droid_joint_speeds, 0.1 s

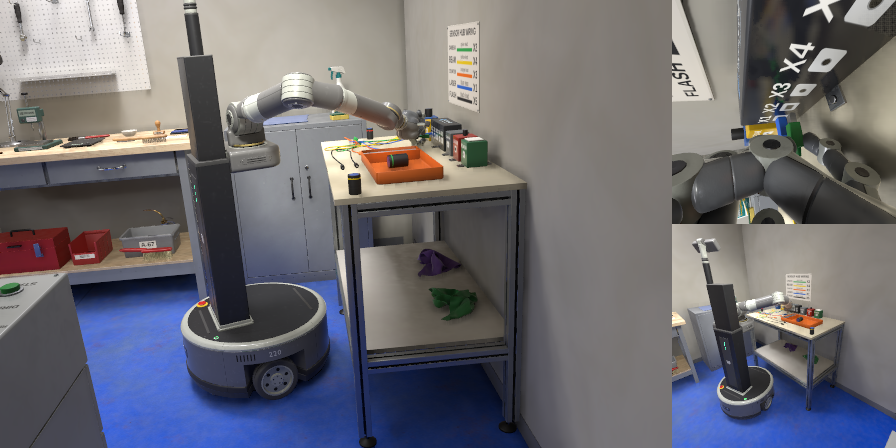R joints 80 73 73 105 6 12 87, 745 -132 921, 80 49 -36, -31 -18 -93, 7, tips 0 1 165, 30 -52 60, 0 31 182, -30 -53 59. Torso joints 661. Base. Camera -406 -2128 1274, 33 89 -30, 93 -37 -8

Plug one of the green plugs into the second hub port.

[-0.10, -0.13, -0.08, -0.06, 0.02, -0.01, 0.04, 1.00, 0.000, 0.000, 0.000, 0.000, 0.000, 0.000, 0.000, 0.000, 0.000, 0.000, 0.000, 0.000, 0.001, 0.000, 0.000, 0.00]
